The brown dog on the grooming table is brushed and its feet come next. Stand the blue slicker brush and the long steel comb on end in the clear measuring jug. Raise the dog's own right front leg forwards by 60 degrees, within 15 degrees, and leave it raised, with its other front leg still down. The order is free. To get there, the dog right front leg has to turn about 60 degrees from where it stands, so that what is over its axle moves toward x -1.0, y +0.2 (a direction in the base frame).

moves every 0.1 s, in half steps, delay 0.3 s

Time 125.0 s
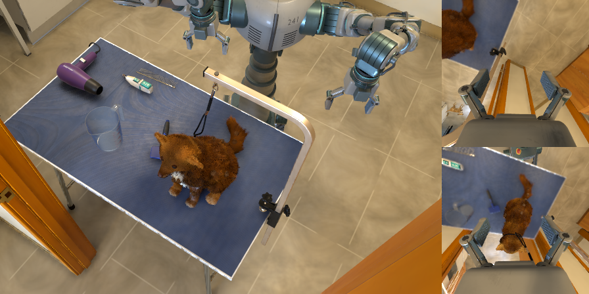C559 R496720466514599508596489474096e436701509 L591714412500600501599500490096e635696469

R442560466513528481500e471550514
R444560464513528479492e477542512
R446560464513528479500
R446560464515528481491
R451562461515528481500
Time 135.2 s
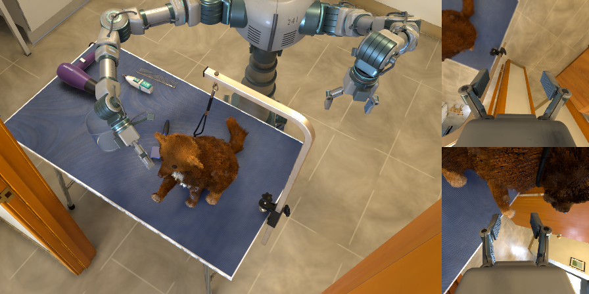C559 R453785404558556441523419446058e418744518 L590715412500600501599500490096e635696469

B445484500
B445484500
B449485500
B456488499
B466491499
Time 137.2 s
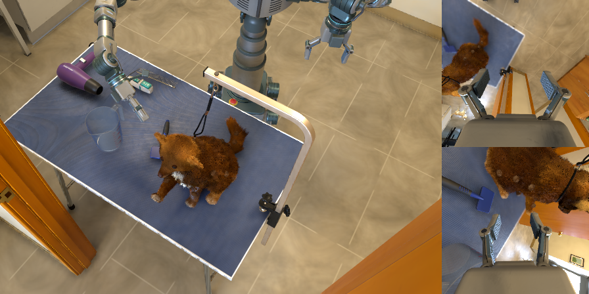C559 R445785450558557441525419446058e410744563 L582714457500600501599500489096e627696514

R520522535502480532500
R520522535502480532500
R520522535502482532500
R518522535502482532496
R518520535502480532500
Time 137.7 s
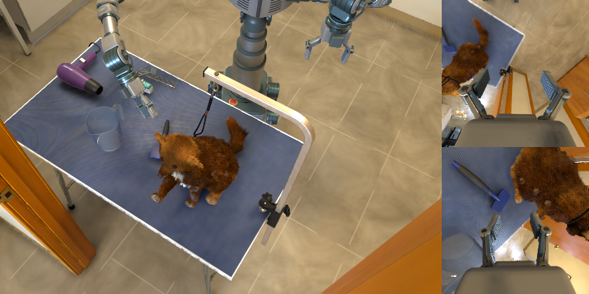C559 R449792458549572450554431453058e409742565 L582714457500600501599500489096e627696514

R520520535502480532496e503486492
R520522533502480532500
R518522533502480532500
R518520535502480530500
R518520535502482530500
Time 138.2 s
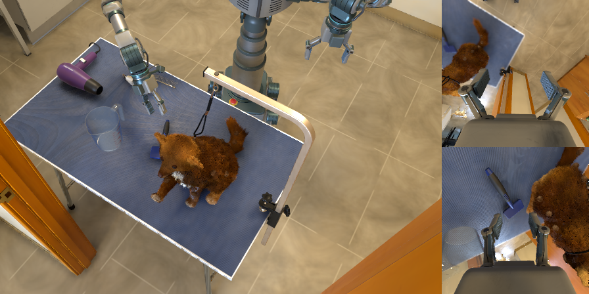C559 R454799469531586459582455466053e409739565 L582714457500600501599500489096e627696514

R518520535502482532500
R520522535502480532497
R520520533502480532500
R518518531502482530500
R511510521501490518500
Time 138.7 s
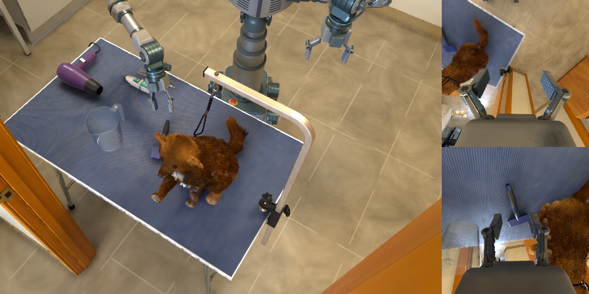C559 R458806477512593464596480480053e410738564 L582714457500600501599500489096e627696514

hold
hold
hold
hold
hold
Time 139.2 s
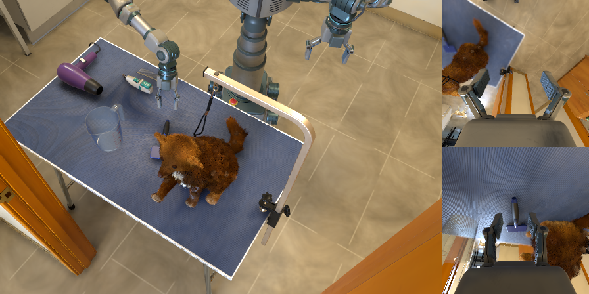C559 R461810483497594466600500492050e411737560 L582714457500600501599500489096e627696514

R500498502
hold
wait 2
R501520490e509498479
R500542478500498502500
R498550472
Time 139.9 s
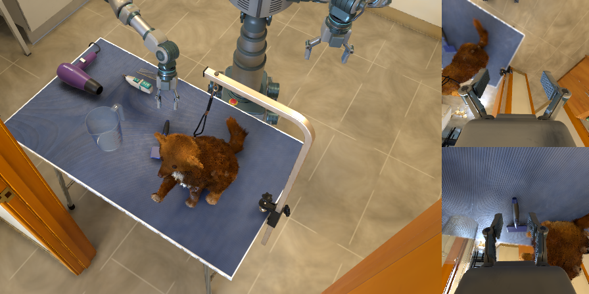C559 R461810483498594466600500492050e411738560 L582714457500600501599500489096e626696514

R498552474
R500546478
R499536482
R499528486
R501520488
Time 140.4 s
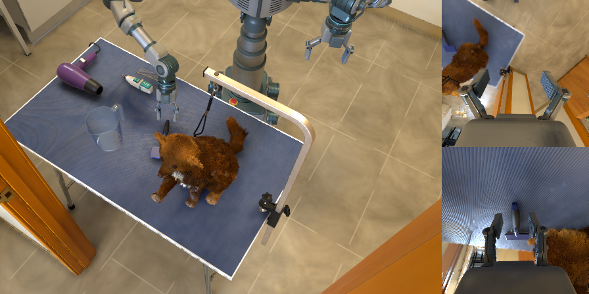C559 R460824476497594466600500493050e415741552 L582714457500600501599500489096e626696514

hold
R502498500
R502496502500500500460
R502496502500500500460
R502496500500500500460
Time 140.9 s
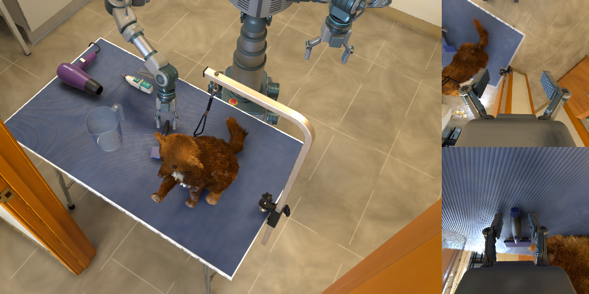C559 R460830473497594466600500493050e416743549 L582714457500600501599500489096e627696514

hold
R502496502
hold
R500498502500500502460
hold
hold
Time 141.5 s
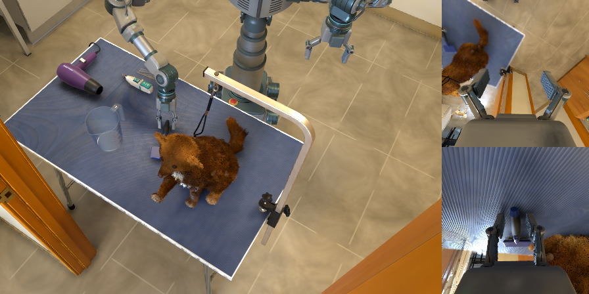C559 R460829473498594466600500493024e416743549 L582714457500600501599500489096e627696514

R500500502500500500500
hold
hold
R500482502
R498464502500502500500
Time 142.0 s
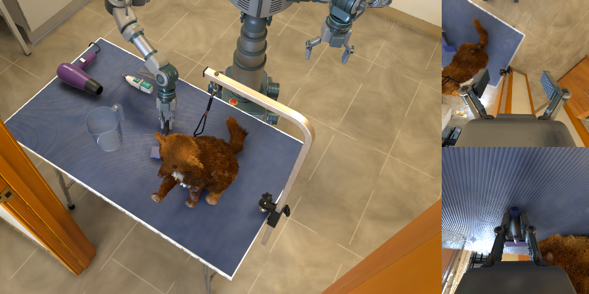C559 R460829473498594466600500493018e416743549 L582714457500600501599500489096e626696514

R500448500503510492500
R502442502505518484500
R504438502505522480500e495478512
R504440502507526478500
R502442502508526476500
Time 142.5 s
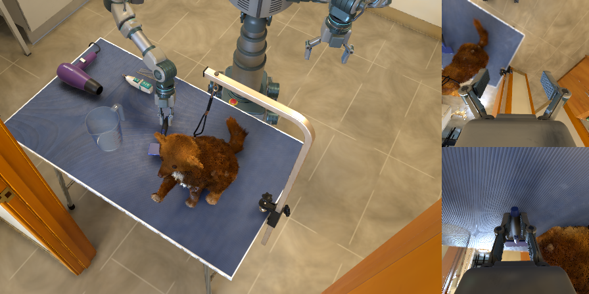C559 R460822473500595468599496488018e415741551 L582714457500600501599500489096e626696514

R504442502508526476500
R502442502508528476500
R502440500508528476500
R502442500508526476500
R500442500508526476500
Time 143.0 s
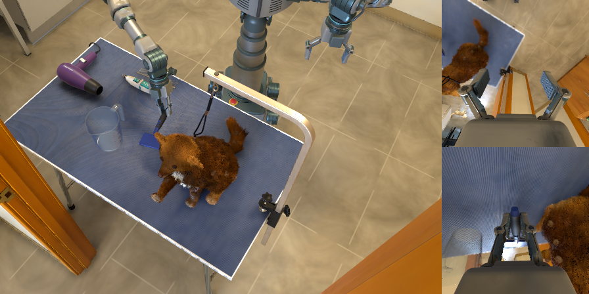C559 R460804473515595474588475460018e413736557 L582714457500600501599500489096e627696514

R496442500508526476500
R494442498508526476500
R494444498510526477500
R492442495507528478500e500490506
R488444495507528478500e500488506
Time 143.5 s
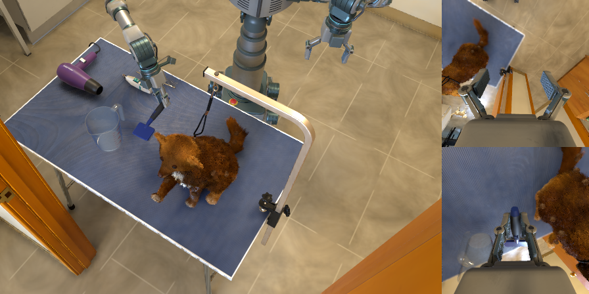C559 R459789473530592476568461438018e411735561 L582714457500600501599500489096e627696514

R484444495508526476500e500494502
R482446493508526476500e500496502
R479448491507528478500e500496502
R477450488507528478500e500498502
R473454488508526476500e502494496
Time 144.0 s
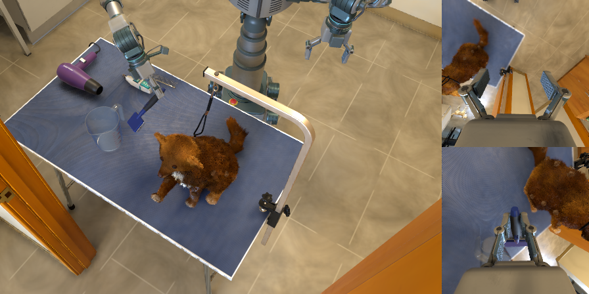C559 R455775471544586474540455420018e410733563 L582714457500600501599500489096e627696514

R469456488508526476500
R467458486507528478500
R465462486507528478500
R463464485508526476500
R461466483508526476500
